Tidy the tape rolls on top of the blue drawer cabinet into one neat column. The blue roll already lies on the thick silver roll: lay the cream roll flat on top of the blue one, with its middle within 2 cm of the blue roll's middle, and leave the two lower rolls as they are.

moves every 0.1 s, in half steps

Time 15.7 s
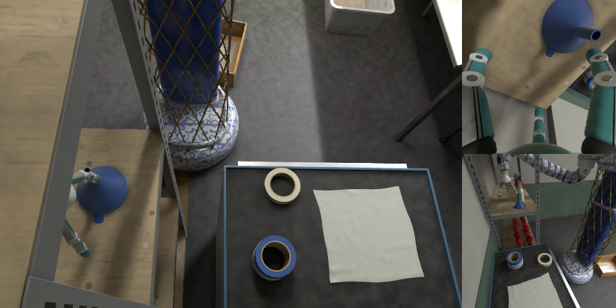C566 R437673294500600500600500502142t500418647i571541647m429541647e418611356

R503498503t500501500i499500500m501500500
R516498498497500497500t500512500i490494500m510494500
R541500489494500491500
R572500477488500485500t500511499i491495499m509495499
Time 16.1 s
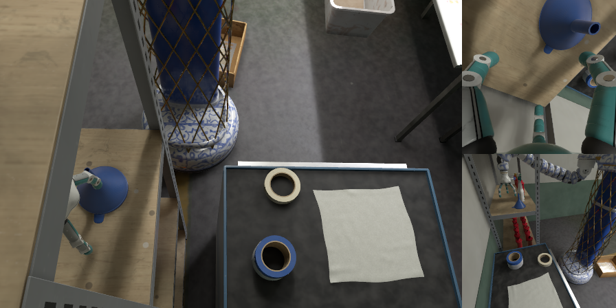C566 R440673292503600498600497502126t500429647i561535647m439535647e418611356

R604502464482500478500t500507499i491495499m509495499
R626496460478500473500t500506500i490495500m510495500
R639488463477502469500t500505500i490494500m510494500
R643478468478504464500t500505500i489494500m511494500
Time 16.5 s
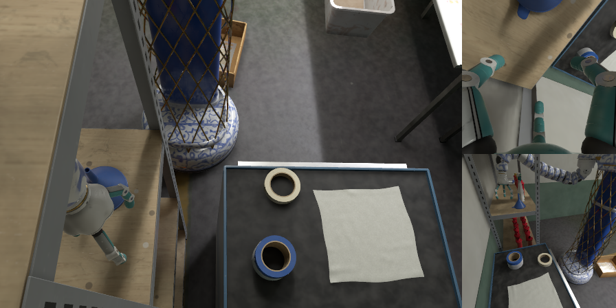C566 R460672285517598488599483503104t500437647i550529647m450529647e423616354

R642472475480506462500t500507500i490494500m510494500
R633462479479510458500t500508500i490494500m510494500e521554501
R622452484478514456500t500509500i490494500m510494500
R603450489478518454500t500509500i490494500m510494500
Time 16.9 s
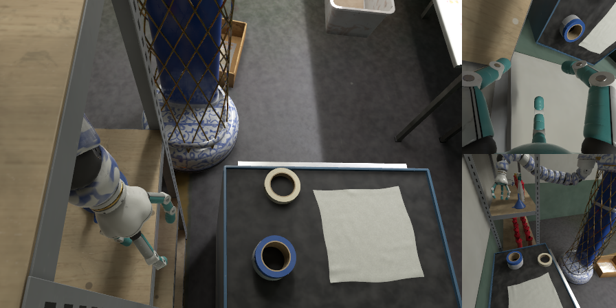C566 R481667281536590476593463500079t500446646i539522647m461522647e428624354

R581448495478520454500t500509500i490494500m510494500
R559444497478522454500t500510500i490494500m510494500e493578529
R535446499478524456500t500512500i496497500m504497500
R518446504479522458500t500512500i495497500m504497500
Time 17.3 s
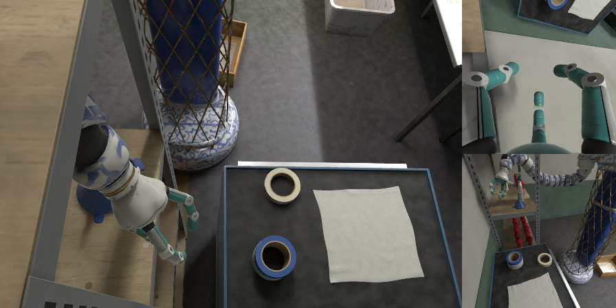C566 R491658280551576461582442495056t500459647i529517647m471517647e428635358

R502452506479522460500t500512500m503498500
R490458503478522462500t500502500i494497499m506497499
R480462503478520464500t500509497i484491494m516491494
R472466503477520469500t500504499i495498499m505498499
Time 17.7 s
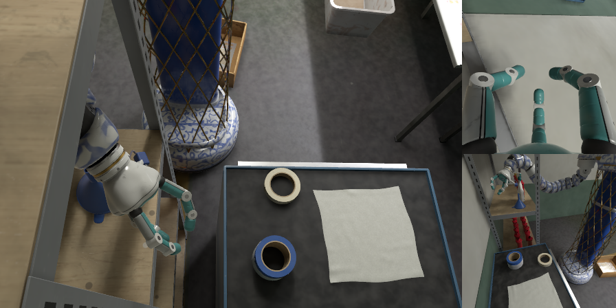C566 R490651280560560447568427494034t500469645i519511644m481511644e431650365

R466468505478520471500t500502500i503502501m497502501
R460472506476522473500t500499502
R457474509474522474500
R451476511473524476500
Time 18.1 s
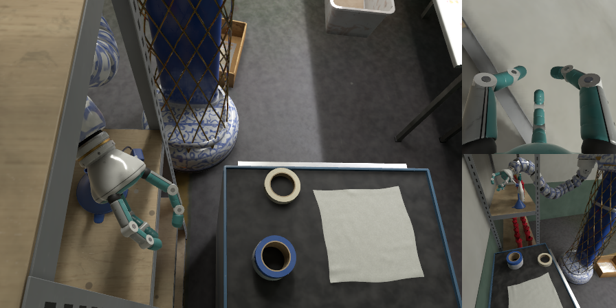C566 R483646280561543433556417498043t500470647i525515646m475515646e438662372

R442478515469526475500
R440480522467530478500
R435484528465532478500
R433484534464534481500
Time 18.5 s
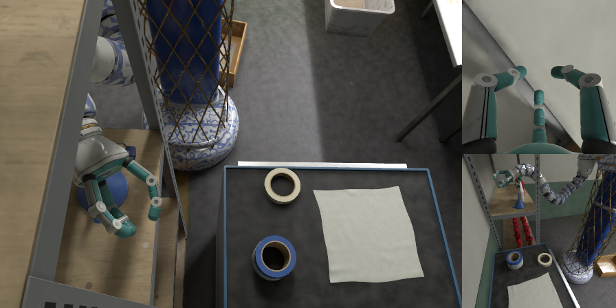C566 R474642283554522419545411506044t500470647i525515646m474515646e448674381

R430486539462536481500
R431490545462536483500
R431492551462536483500e562574579
R431494562461536486500
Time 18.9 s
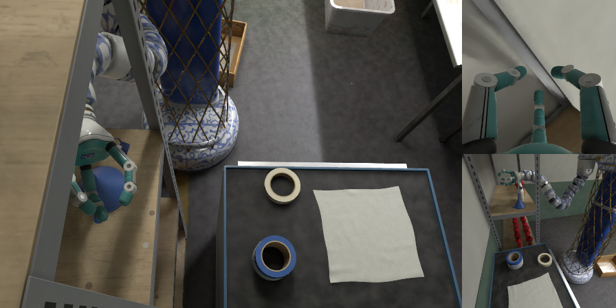C566 R462639290540500408538409516044t500470647i525515646m474515646e458685392

R432498570460536488500
R432500580458534488500
R434506586456534491500
R434508596454532491500
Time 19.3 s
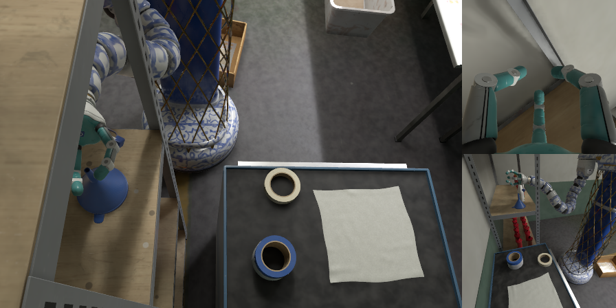C566 R451639302523477405536412530044t500470647i525515646m474515646e465699405

R436516604454530491500
R441522613452526492500
R441530619452522492500e451646589
R445538626455518493500e426652594
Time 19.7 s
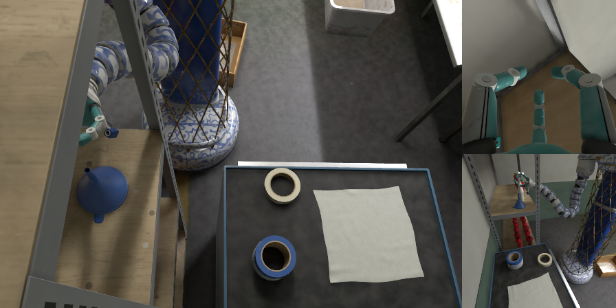C566 R440642319509454412538420546044t500470647i525515646m474515646e462719418

R450544631459512492500e404650600
R461554632463508491500e386646609
R475558633465502493500e374632616
R493564630468498496500
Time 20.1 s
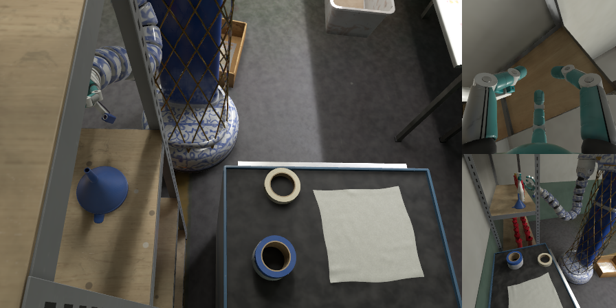C566 R434650340504437422538429559044t500470647i525515646m474515646e447741435

R512572629473496499500
R530576622480494501500
R549582615485492506500
R567586604490492511500
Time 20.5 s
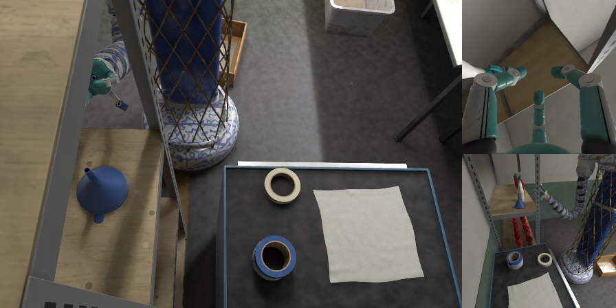C566 R438662359507430429537435567044t500470647i525515646m474515646e428755456

R578590593496490516500
R588592582501490520500
R595594570506488523500
R600594558510488528500
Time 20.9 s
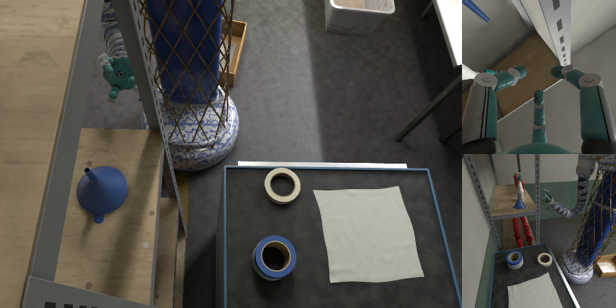C566 R452677372518433428540438568044t500470647i525515646m474515646e419760473

R607594546513486532500
R612592530517484535500
R618592516520484536500
R620588501522484538500
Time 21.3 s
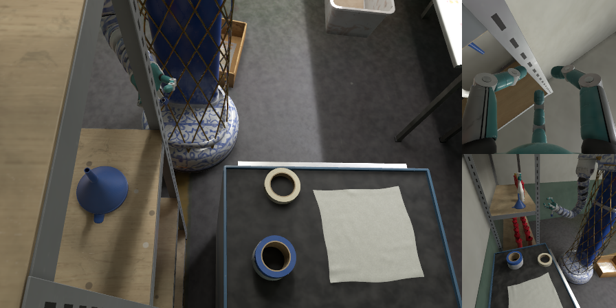C566 R470692377535445424545439565044t500470647i525515646m474515646e417761482

R621586489525484539500
R622584478528484542500
R620580470528486542500e564496477
R619576464528486544500e582492472
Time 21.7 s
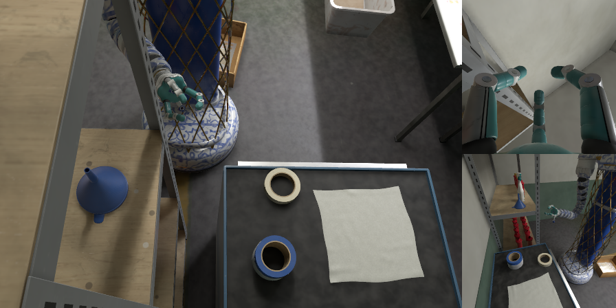C566 R489705373550464421553441561044t500470647i525515646m474515646e424761480

R618574461530486544500e597486466
R618572461531488546500
R615568457533488545500
R613564458533490545500
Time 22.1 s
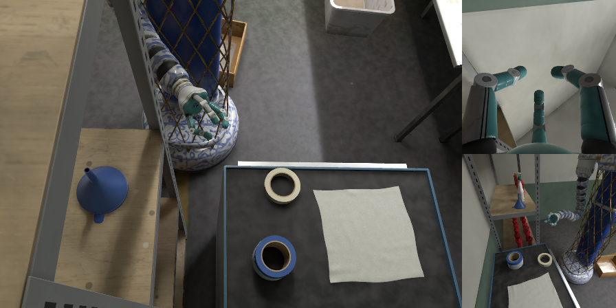C566 R508717366561490421563446555044t500470647i525515646m474515646e441759475

R609564459535492545500
R607560459535492545500
R605560460535494545500
R602556463535494545500e618444429
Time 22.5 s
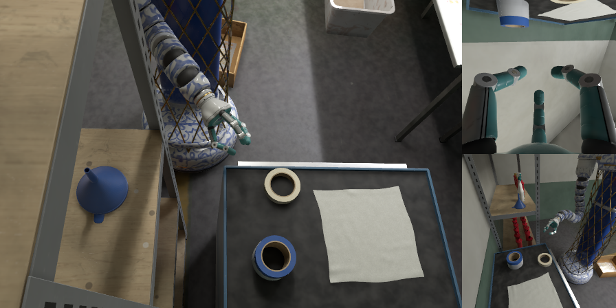C566 R526729359563518424573453549044t500470647i525515646m474515646e459753466

R598552466535496545500e625436434
R595548469535498545500e622432430
R594546471535498545500e615432426
R590542474535498545500
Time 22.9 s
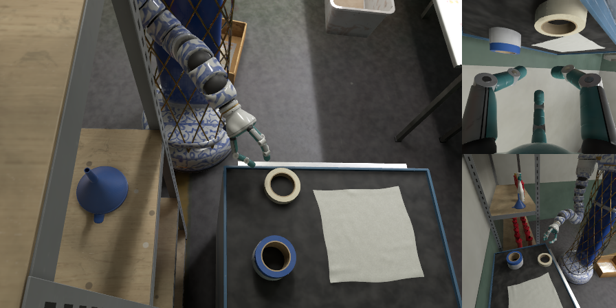C566 R541738354556545431582463543044t500470647i525515646m474515646e478743456

R585538477534500543500
R579534479534500543500
R574532484534500541500
R569528486534500541500
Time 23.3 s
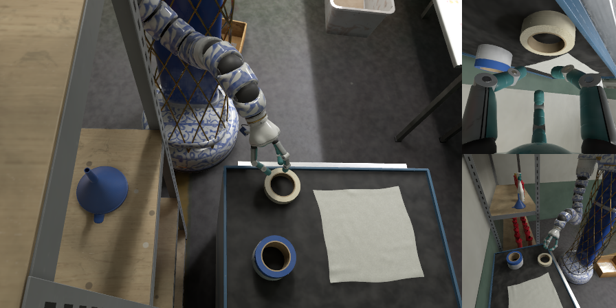C566 R554745351543568441589475537044t500470647i525515646m474515646e493733443

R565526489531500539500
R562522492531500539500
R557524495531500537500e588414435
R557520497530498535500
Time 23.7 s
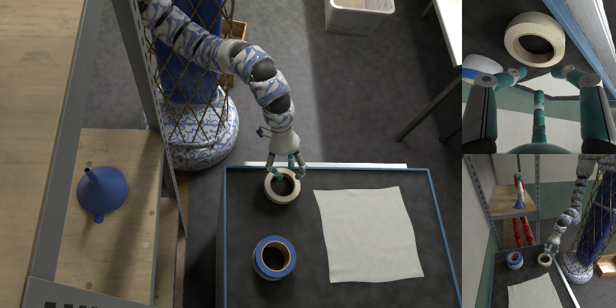C566 R563750349527585454594489533044t500470647i525515646m474515646e507721430

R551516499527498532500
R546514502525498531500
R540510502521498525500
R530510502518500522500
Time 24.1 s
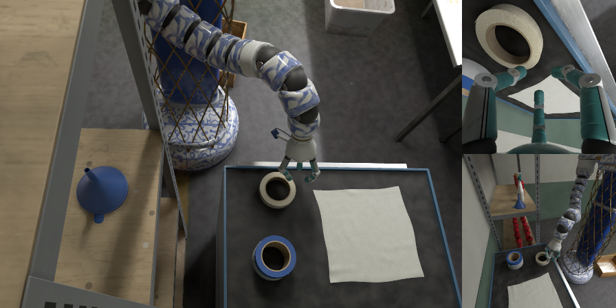C566 R571753349512593466594500534044t500470647i525515646m474515646e518708420

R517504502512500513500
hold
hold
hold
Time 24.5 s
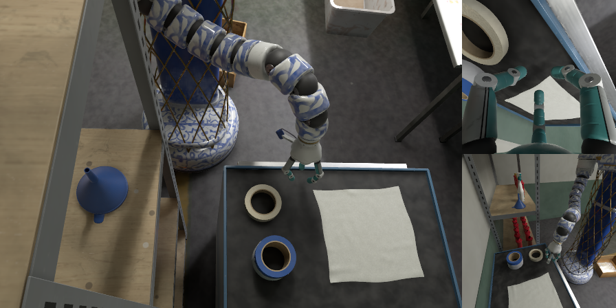C566 R572754349508595470594503534044t500470647i525515646m474515646e521703416

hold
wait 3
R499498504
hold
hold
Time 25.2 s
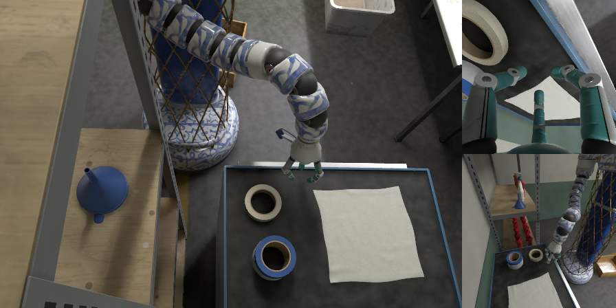C566 R572754350508595470594503534044t500470647i525515646m474515646e521703416

hold
R481500484501500502500
R462502467
R445506450
R441512447
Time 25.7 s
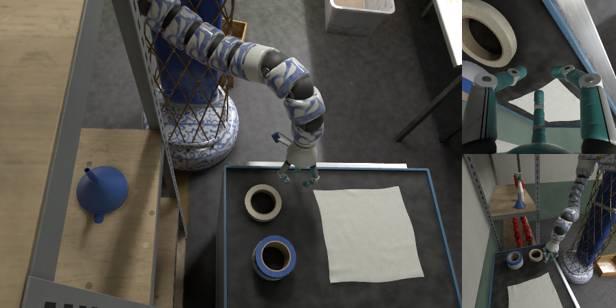C566 R568754345507595470594504534044t500470647i525515646m474515646e519703413

R441522449
R446532454
R457540464
R471542475
